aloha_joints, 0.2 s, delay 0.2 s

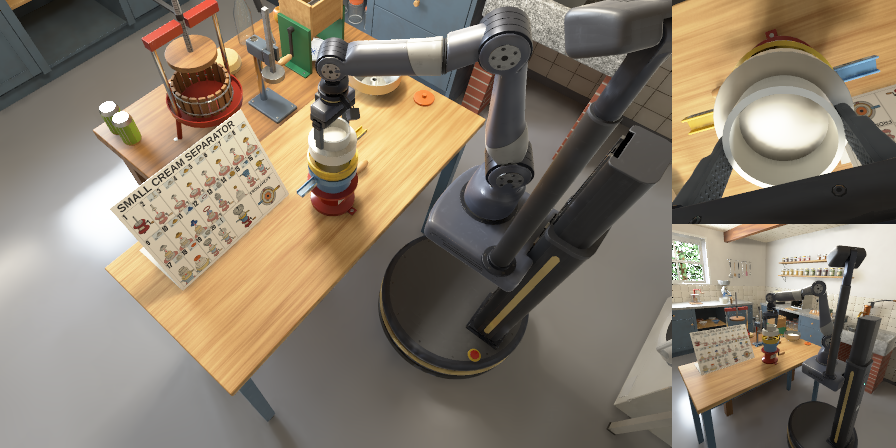R joints -32 25 75 0 80 32, 443 242 291, 0 1 -100, 1 100 1, 89. Torso joints 481. Base. Camera -66 838 1155, 33 -40 -86, -76 -65 1
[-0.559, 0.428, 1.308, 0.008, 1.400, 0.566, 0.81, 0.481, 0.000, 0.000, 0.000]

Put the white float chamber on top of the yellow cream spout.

[-0.557, 0.450, 1.362, 0.008, 1.324, 0.563, 0.70, 0.481, 0.000, 0.000, 0.000]
